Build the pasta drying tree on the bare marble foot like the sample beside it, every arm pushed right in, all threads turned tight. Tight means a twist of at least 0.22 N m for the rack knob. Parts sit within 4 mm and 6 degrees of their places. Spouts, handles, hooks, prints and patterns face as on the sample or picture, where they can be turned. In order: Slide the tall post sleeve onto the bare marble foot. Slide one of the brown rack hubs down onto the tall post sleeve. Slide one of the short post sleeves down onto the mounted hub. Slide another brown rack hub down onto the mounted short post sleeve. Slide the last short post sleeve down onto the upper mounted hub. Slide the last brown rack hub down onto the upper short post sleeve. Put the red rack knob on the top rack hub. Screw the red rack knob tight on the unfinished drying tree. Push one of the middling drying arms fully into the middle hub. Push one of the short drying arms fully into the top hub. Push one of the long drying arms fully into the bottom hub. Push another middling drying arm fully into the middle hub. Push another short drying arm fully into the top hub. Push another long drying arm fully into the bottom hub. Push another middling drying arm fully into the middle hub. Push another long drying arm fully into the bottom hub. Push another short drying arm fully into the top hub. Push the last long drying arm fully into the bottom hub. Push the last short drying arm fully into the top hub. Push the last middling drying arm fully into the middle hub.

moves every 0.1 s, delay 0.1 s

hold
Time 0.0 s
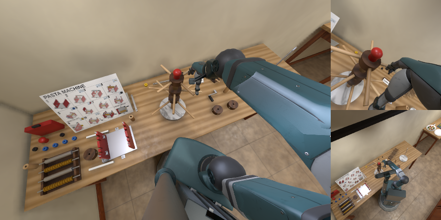C565 R531607337499600500487500599096t515488623i523605624m506606625e551528225

hold
Ri501500500
Ri502500500m501500500
Rm502500500
Rm502500500
hold
Ri501500500
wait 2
R504501501500502501500
R511502502500505502500
R524506504501512504500
R538512507502519506500t500501500i500499500m500499500
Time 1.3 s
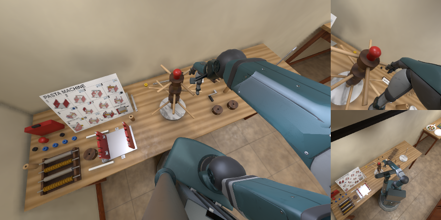C565 R533607337498600500491500600096t515488623i524605624m506606625e551528225

R547519510504524508500t500511501i500485501m500488500
R551526512505526508500i500485501
R551532514506526509500t500515501i500487500m500488500
R549535515507525509500t500513500i500489500m500488500
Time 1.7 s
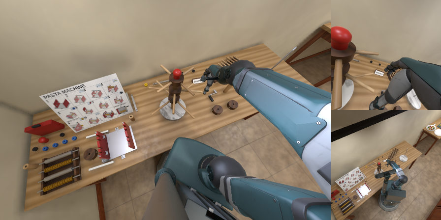C565 R551615341488599507525496597085t515496624i524593626m506597625e548528229

R548537515507523508500t500513500i500488500m500488500
R546539514507522508500t500513500i500489500m500488500
R546539514508521508500t500505500i500495500m500494500
R547538514508521508500t500503500i500497500m500495500
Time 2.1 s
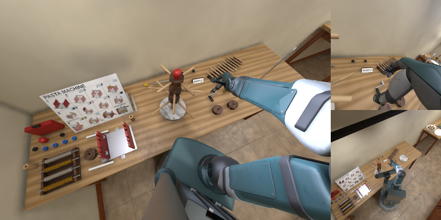C565 R572633349478594525561493579053t515513624i524579625m506582625e552527252

R548536513508520508500t500503500m500496500
R550533512509520507500t500508499i499495499m500495499
R551532511509520507500t500502500i500499500m500498500
R552531511510519508500t501511499i500495500m500494499
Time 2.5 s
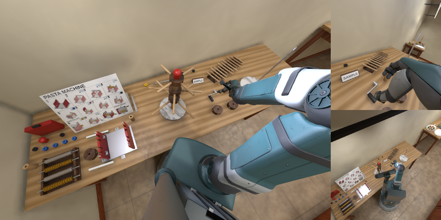C565 R592648356477587543582493557044t515518624i523576625m506577625e564534272

R551532511510518507500t500498500i500502500m500501500
R551533511510518507500i500502500
R546532510510516507500
R538531508509513506500
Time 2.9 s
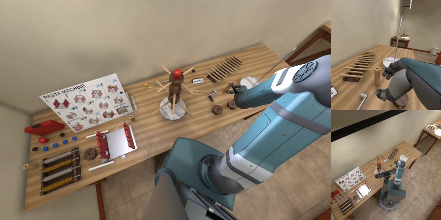C565 R611660361481578559594497535042t515519624i524576625m506576625e575543284

R527525505507509504500
R516517503504505501500
R508509500
R503503499500501500500
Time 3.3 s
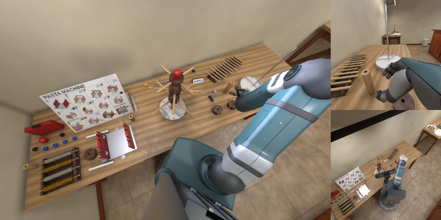C565 R622670364485571569598500521046t515517624i524577625m506578625e584554293

hold
hold
R500500501
R501501509500499500500
R501503517500498500500
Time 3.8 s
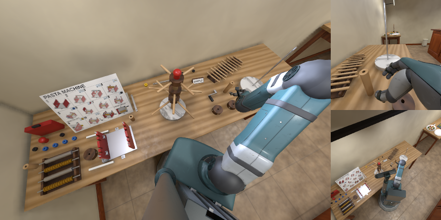C565 R623671365485571569598500521046t515517624i524577625m506578625e585554294

R500507524500497500500
R500510528500497500500
R499513529500497500500
R498514527500497500500
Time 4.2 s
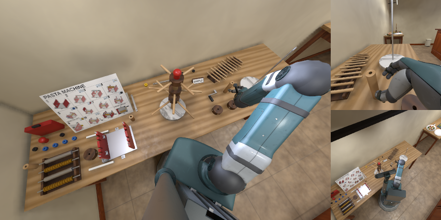C565 R623674374483571568597500524046t515517624i524577625m506578625e585559298

R498512518
R498508510501499500500
R499504504
R500501501
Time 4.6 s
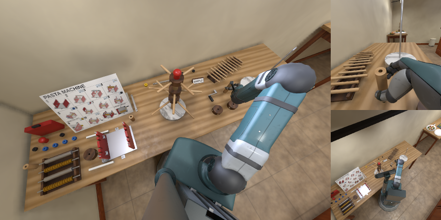C565 R622679383480571568596500527046t515517624i524577625m506578625e586566303

hold
hold
R499500499t500505500i500495500m500496500
hold
R500499499m500496500
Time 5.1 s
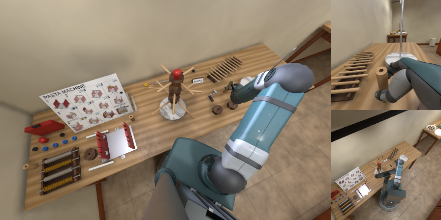C565 R622680383480570568596500528045t515517624i524576625m506577625e586566304

Rt500503500i500496500m500496500
Rt500503500i500496500m500496500
Ri500496500m500496500
Rt500503500i500496500m500496500
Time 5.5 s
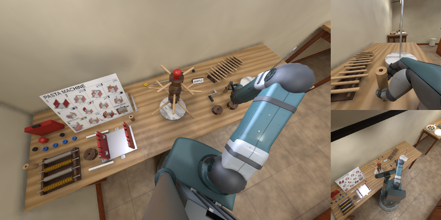C565 R622679383480570568596500527034t515522624i524570625m506572625e586566304

Rt500503500i500496500m500496500
Rt500503500i500496500m500496500
Rt500498500i500496500m500496500
Ri500501500m500496500
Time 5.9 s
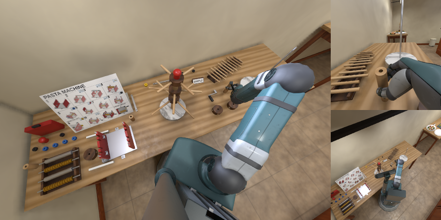C565 R622679383481570568596500527027t515525624i524566625m506567625e586566303

Ri500501500m500496500
Rt499500500i500499500m500501500
Rt500505500i500497500m500500499
Rt500509499i499495499m500498499
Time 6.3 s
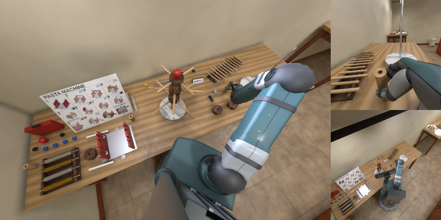C565 R622679383481570568596500527028t515522624i524566625m506564625e586566303

Rt501511498i499495499m500496499
Rm500495499
R500496500t501509498i500494499m500494499
R501489500t500509498m500494498
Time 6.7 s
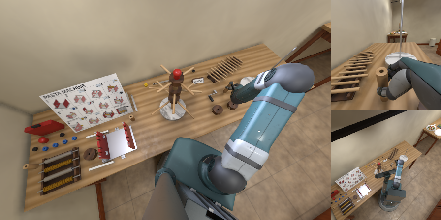C565 R622679383481570568596500527023t515526624i523564625m506564625e586566304

R505475502
R512461504500501500500
R518452506500502500500
R523449508500502500500
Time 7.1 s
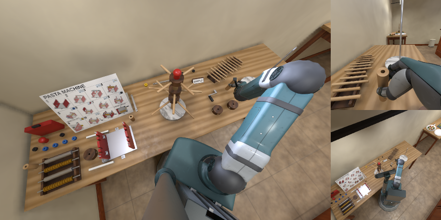C565 R625669384481571568596500527022t515526624i524562625m506564625e584559299

R526449509500503500500
R527449510500503500500
R526449511500502499500
R526449512500502499500
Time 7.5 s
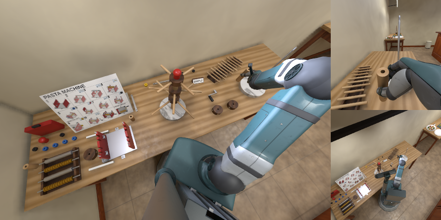C565 R636647388484571569597500523022t515526624i524562625m506564625e582550291

R526449512501503500500
R525449512501503500500
R524449512501503500500
R524449513501503500500
